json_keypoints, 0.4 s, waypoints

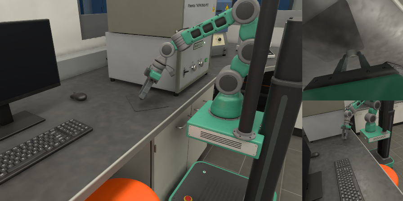R 457 137 830, 38 30 -87, -62 78 0, 38. Camera -158 1015 1275, 49 -77 -41, -84 -54 0
{"arm": {"points": [410.7, 100.6, 934.7, 474.7, 114.2, 830.0, 438.6, 160.0, 830.0]}}

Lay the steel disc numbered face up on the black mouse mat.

{"arm": {"points": [394.3, 67.7, 911.6, 470.5, 91.9, 821.6, 462.1, 110.1, 821.6]}}
